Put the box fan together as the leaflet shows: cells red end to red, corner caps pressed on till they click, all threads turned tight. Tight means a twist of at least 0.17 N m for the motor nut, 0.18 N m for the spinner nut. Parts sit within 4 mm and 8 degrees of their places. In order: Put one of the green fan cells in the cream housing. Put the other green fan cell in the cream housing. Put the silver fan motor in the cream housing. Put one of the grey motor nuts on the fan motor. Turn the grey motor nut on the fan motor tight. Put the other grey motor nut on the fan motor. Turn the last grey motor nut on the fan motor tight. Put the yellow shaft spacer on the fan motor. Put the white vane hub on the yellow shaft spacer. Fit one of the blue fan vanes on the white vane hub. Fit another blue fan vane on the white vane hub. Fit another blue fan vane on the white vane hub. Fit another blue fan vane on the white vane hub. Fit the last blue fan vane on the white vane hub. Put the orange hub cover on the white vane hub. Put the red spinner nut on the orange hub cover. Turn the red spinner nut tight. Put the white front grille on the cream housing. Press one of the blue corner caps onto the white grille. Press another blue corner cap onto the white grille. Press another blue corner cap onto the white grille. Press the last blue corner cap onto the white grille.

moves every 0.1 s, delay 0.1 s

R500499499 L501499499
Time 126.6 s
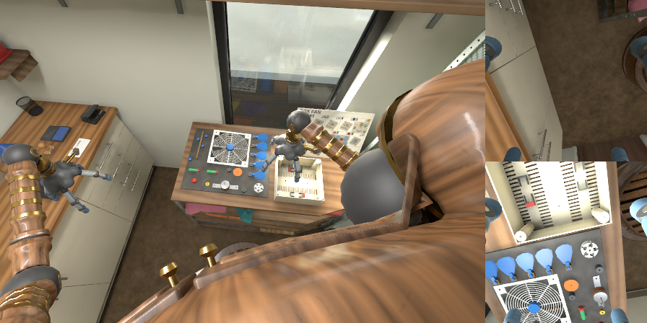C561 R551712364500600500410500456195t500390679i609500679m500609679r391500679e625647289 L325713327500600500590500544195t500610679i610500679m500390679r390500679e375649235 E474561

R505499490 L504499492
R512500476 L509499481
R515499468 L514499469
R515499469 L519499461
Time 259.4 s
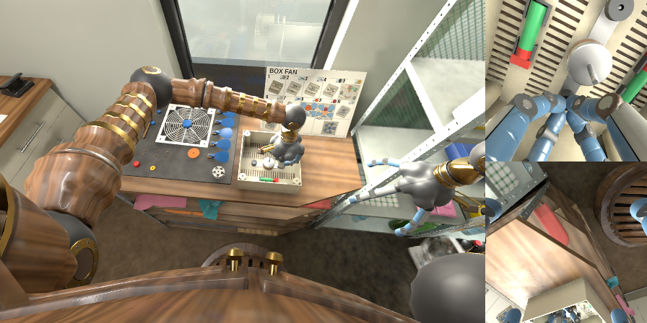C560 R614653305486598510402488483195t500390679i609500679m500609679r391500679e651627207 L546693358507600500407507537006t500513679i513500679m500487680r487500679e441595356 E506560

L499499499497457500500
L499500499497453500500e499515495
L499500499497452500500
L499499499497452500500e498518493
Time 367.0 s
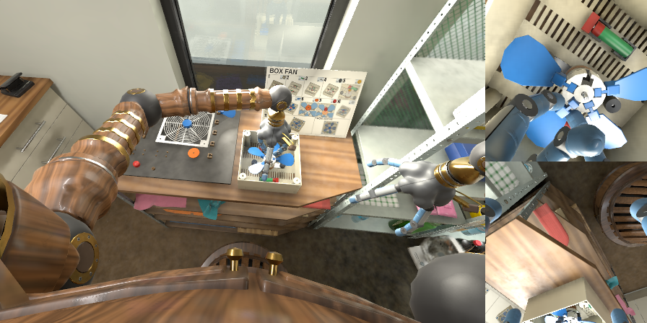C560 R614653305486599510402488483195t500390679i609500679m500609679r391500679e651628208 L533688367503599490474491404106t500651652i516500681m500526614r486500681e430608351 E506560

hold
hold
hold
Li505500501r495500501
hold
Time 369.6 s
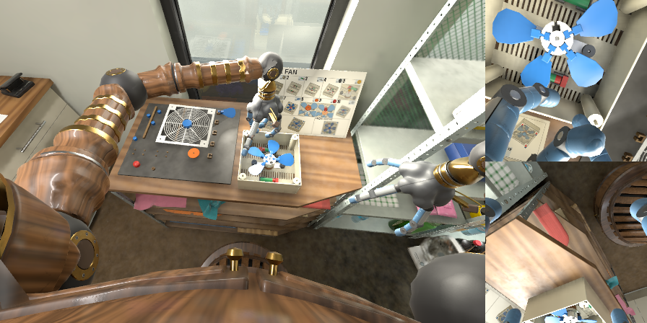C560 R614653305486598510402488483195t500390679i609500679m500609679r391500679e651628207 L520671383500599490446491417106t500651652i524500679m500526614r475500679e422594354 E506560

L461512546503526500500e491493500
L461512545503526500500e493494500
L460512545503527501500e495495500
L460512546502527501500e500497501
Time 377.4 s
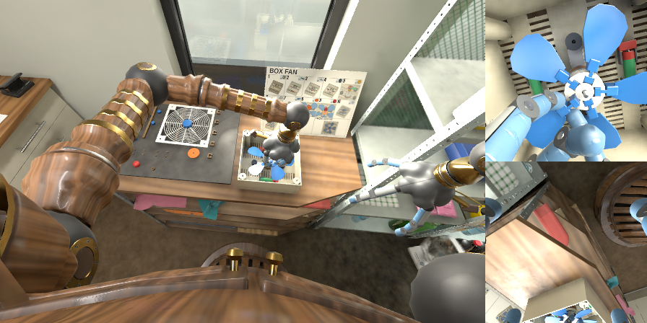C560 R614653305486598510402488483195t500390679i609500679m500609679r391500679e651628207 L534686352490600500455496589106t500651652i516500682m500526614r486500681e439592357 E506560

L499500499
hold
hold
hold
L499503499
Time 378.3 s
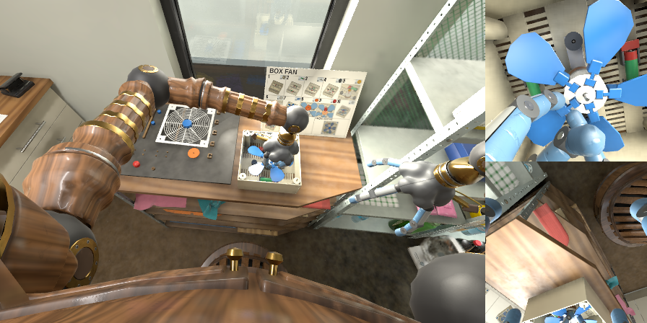C560 R614653305486598510402488483195t500390679i609500679m500609679r391500679e651628207 L534688352490599502455494589106t500651652i516500682m500526614r486499681e439594356 E506560

hold
hold
Li505500501r495500501
hold
Li505500501r495501501
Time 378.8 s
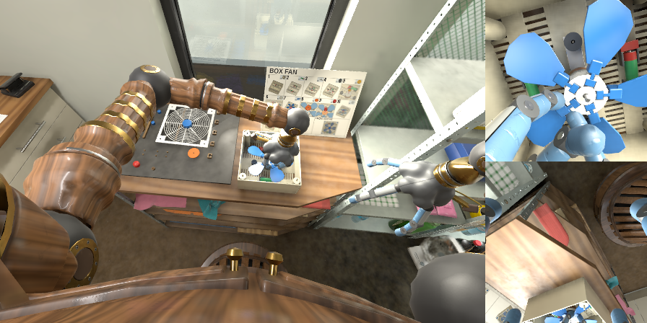C560 R614653305486598510402488483195t500390679i609500679m500609679r391500679e651628208 L534689352489599503455492589106t500651652i516500682m500526614r485499681e440594356 E506560

Li505500500r495501500
Li502500500r495500500
Li500500499r497500500
Li501500499r498500499
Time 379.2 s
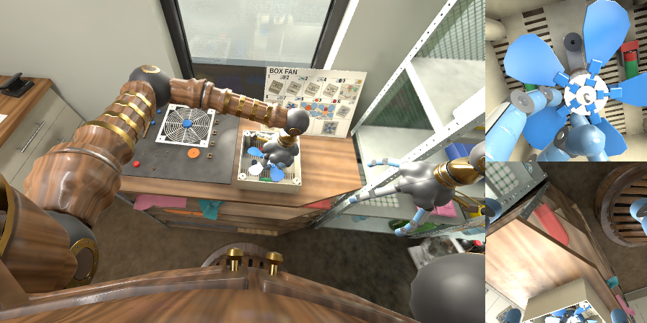C560 R614653305486598510402488483195t500390679i609500679m500609679r391500679e651628207 L534689352489599503455492589106t500651652i522501683m500526614r479500681e440594356 E506560

Li505500500r497500499
Lr496500499
Li505500500r498500499
hold
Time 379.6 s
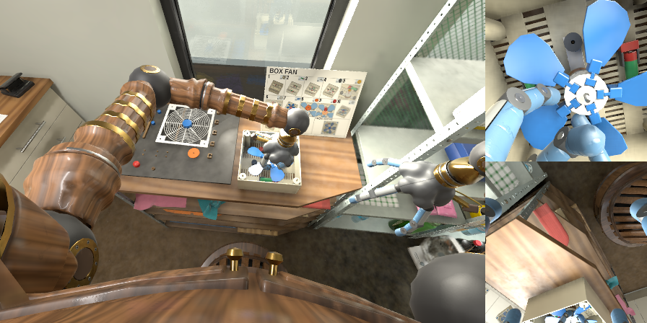C560 R614653305486598510402488483195t500390679i609500679m500609679r391500679e651628207 L534689352489599503455492589106t500651652i525501682m500526614r476500680e440594356 E506560

hold
L498492500500500499500i500499498
L497484503499500498500r500500499e493491502
L495479507499500496500i498500498e485489502
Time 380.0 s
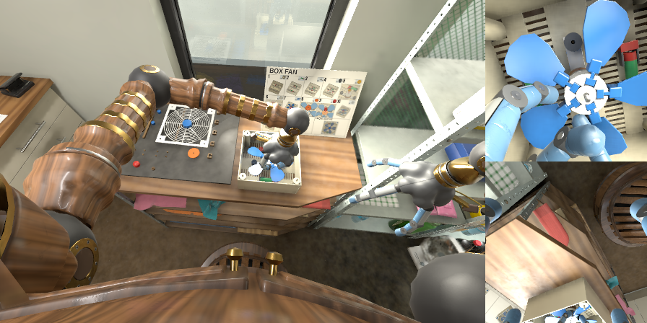C560 R614653305486598510402488483195t500390679i609500679m500609679r391500679e651628207 L534688352490599503455493589106t500651652i527500681m500526614r475500680e440593356 E506560

L494477510498500494500e478491501
L494480509498500494500e479494500
L495484507499500495500i499500499e483497499
L497491503499500497500e493497500
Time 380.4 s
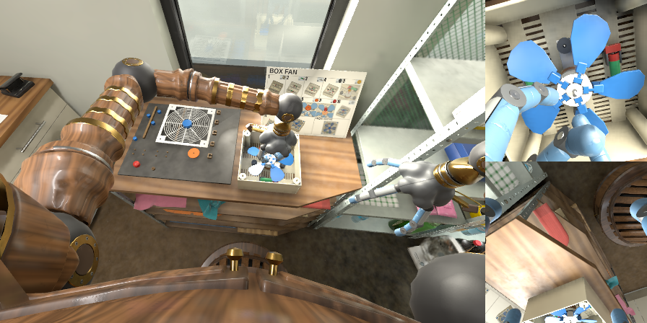C560 R614653305486598510402488483195t500390679i609500679m500609679r391500679e651628207 L532679356498600501455498589106t500651652i526500680m500526614r475500679e431589357 E506560

Le499499500
hold
hold
L492487501t500469521i515500500m500487527r485500500
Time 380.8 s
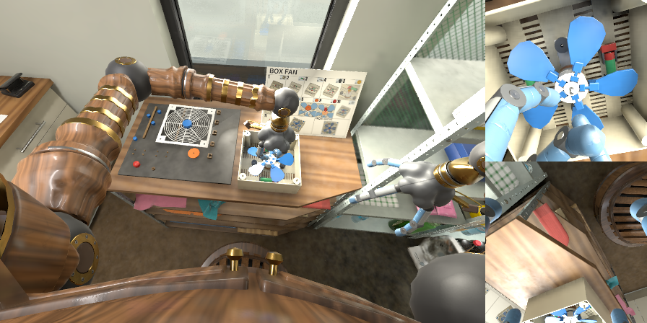C560 R614653305486598510402488483195t500390679i609500679m500609679r391500679e651628207 L532677357500600500455500589106t500651652i525500679m500526614r475500679e429589357 E506560

L482476503500498500500t500450527m500435565
L463484506500496500500t500454519
L446500508500495500500t500471506e450496490
L438507511500495500500t500481501e444498485
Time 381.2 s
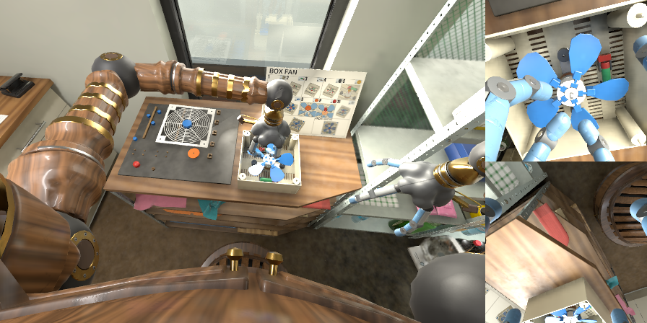C560 R614653305486598510402488483195t500390679i609500679m500609679r391500679e650628207 L523671359500600500453500588106t500605678i538500679m500480672r462500679e419586356 E506560

L437507512500495500500t500483500e445499481
L438507511499494500500t500483500e447499478
L439507511499494501500t500484500e450498476
L438508511500494501500t500486500e452498473
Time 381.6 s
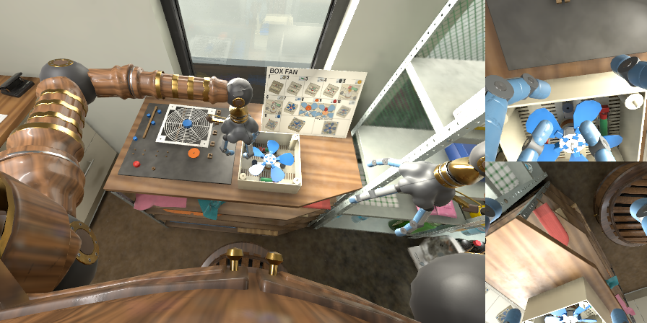C560 R615653305486598510402488483195t500390679i609500679m500609679r391500679e651628207 L496674364501600500445500584100t500581679i540500679m500461679r461500679e394584347 E506560

L437508512500494501500t500488500e454497471
L437508511500495500500t500488500e457496469
L439508511500495500500t500488500e461495469
L441509510500494501500t500488500
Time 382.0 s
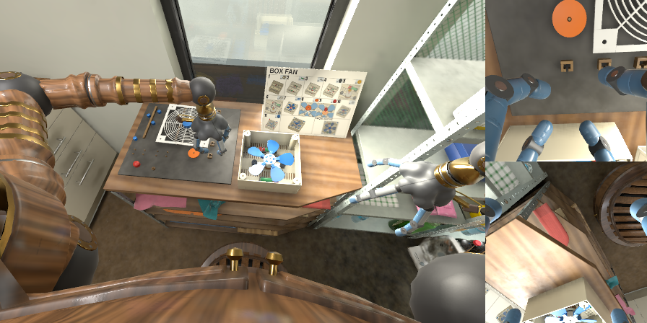C560 R615653305486598510402488483195t500390679i609500679m500609679r391500679e651628207 L469678369501600500438500579082t500563679i540500679m500461679r460500679e373583333 E506560

L446512509500495501500t500488500
L464517506500497500500t500488500
L483521503500498500500t500488500
L495514501501499501500t500497499i493500498m500507498r507500498
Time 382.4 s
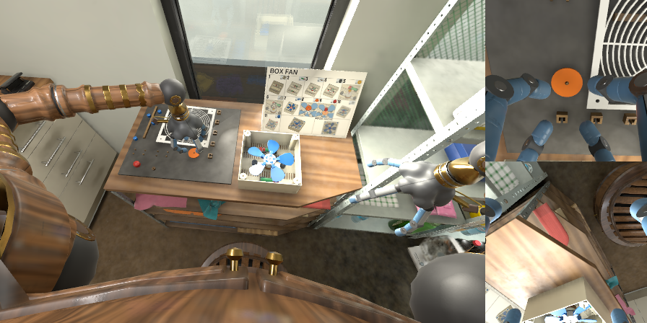C560 R615653305486598510402488483195t500390679i609500679m500609679r391500679e652628207 L447684373501600500433501574066t500547679i540500679m500461679r460500679e361584320 E506560

Lt500499500i499500500m500499500r500501500
Lt500498500i498500500m500501500r501500500
L500499498t500492498i493500497m500507497r507500497
Lt500498501i503500501m500498501r498500501
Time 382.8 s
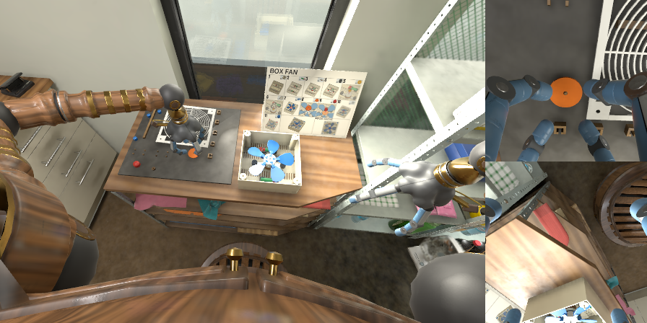C560 R615653305486599510402488483195t500390679i609500679m500609679r391500679e651628207 L445688373500600500432500573059t500542679i537500678m500463678r463500678e361586320 E506560

Lt500500501
Lt500502501i506500502m500494502
hold
hold
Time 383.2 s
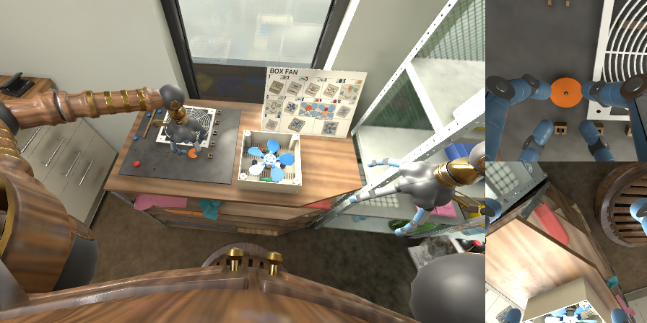C560 R615653305486599510402488483195t500390679i609500679m500609679r391500679e651628207 L445688373500600500432500573058t500539679i539500679m500461679r461500679e361586320 E506560

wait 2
L500511499
L500522500
L500523500e506511503
L499519499500500500500
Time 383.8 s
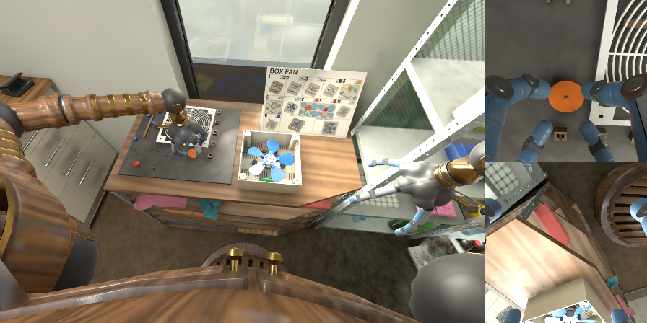C560 R615653305486599510402488483195t500390679i609500679m500609679r391500679e651628208 L445693373500600500432500574059t500539679i540500679m500461679r461500679e362589320 E506560

L499514499
L500510499
hold
hold
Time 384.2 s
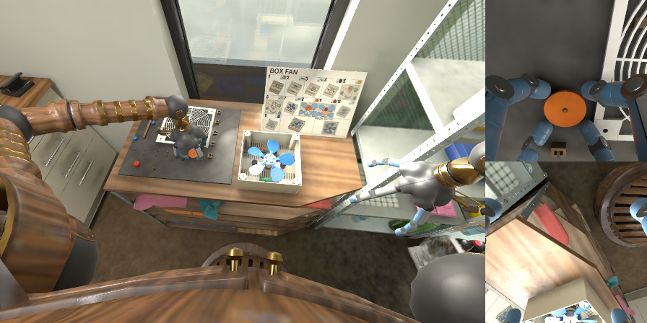C560 R615653305486599510402488483195t500390679i609500679m500609679r391500679e651628207 L445700373500600500432500574059t500539679i540500679m500461679r461500679e363592320 E506560

hold
Lt500495500i495500500m500505500r505500500
hold
Lt500495500i495500500m500505500r505500500
Lt500499500i498500500m500501500r501500500
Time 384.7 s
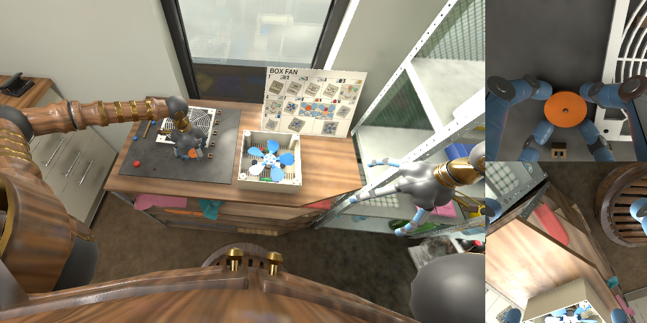C560 R615653305486599510402488483195t500390679i609500679m500609679r391500679e651628208 L445700373500600500432500574052t500535679i536500679m500464679r464500679e363592320 E506560

Lt500494497i491500496m500509496r509500496
Lt500488494i483500492m500518492r517500492
Lt500486493i479500490m500521490r521500490
hold
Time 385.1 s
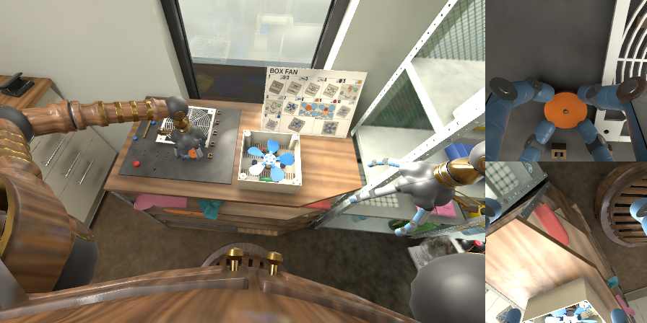C560 R615653305486599510402488483195t500390679i609500679m500609679r391500679e651628207 L445700373500600500432500574046t500533678i533500678m500467678r467500678e363593320 E506560

L499500499t500486494i479500490m500522490r521500490
Li478500490r522500490
hold
L500495499
L500487499r521500490
L500475499
L501463499i479499490m500521490
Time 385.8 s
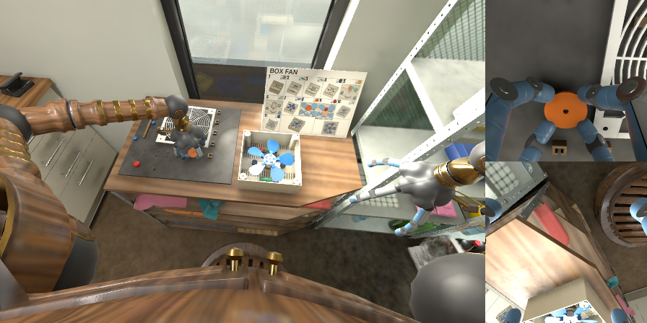C560 R615653305486599510402488483195t500390679i609500679m500609679r391500679e651628207 L446697373500600500432500574046t500533678i533500678m500467678r467500678e363591320 E506560

L515461497
L537469493500499500500e519488523
L553478491499498500500i480500491r520499491e531495532
L561484490499498500500e539502535
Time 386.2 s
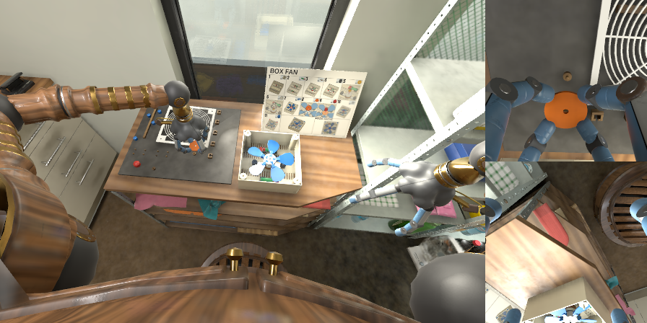C560 R615653305486599510402488483195t500390679i609500679m500609679r391500679e652628208 L454682372500600501432500573046t500533678i533500678m500467678r467500678e365584325 E506560

L562487489500498500500e543506534
L561488488500498500500e545506532
L561488488e548505530
L561488488500499499500e552504528
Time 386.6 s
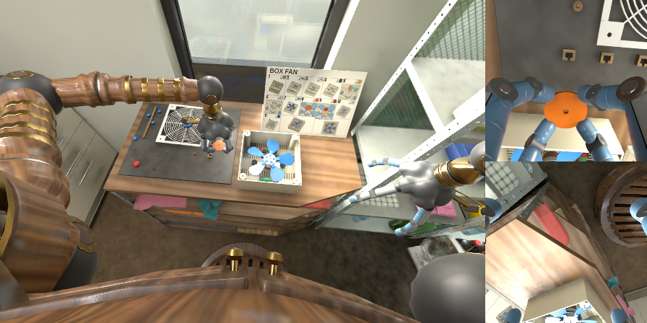C560 R615653305486599510402488483195t500390679i609500679m500609679r391500679e651628207 L481676368500600500429500571046t500533678i533500678m500467678r467500678e382585339 E506560

L560488489500498499500e553503525
L560488489500498500500t500487494m501520491e553503522
L559488489500498500500e555502519
L558488489500498499500e556499516
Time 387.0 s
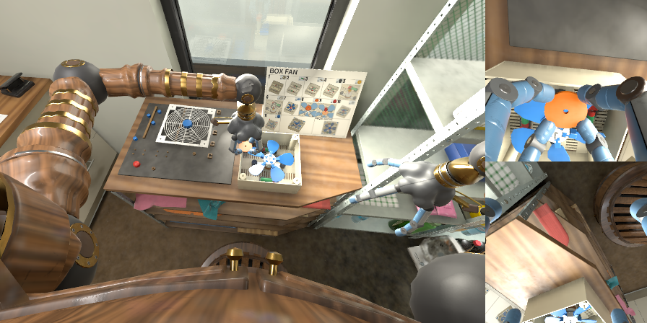C560 R615653305486599510402488483195t500390679i609500679m500609679r391500679e651628207 L508671363499600500427500569046t500533678i533500678m500467678r467500678e406587351 E506560

L548493491
L531501493501499499500
L516505496
hold
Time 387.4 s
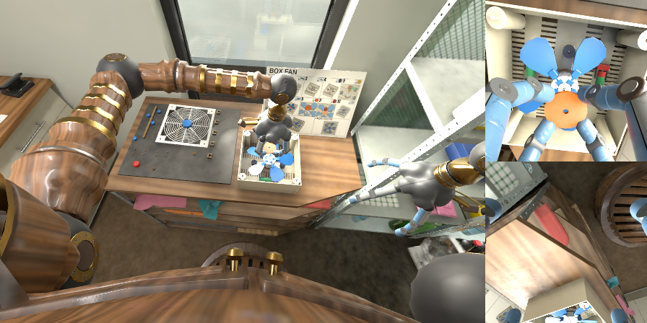C560 R614653305486599510402488483195t500390679i609500679m500609679r391500679e650628207 L529668360499600500426500567046t500533678i533501678m500467678r467500678e426587356 E506560

hold
hold
hold
L500512498
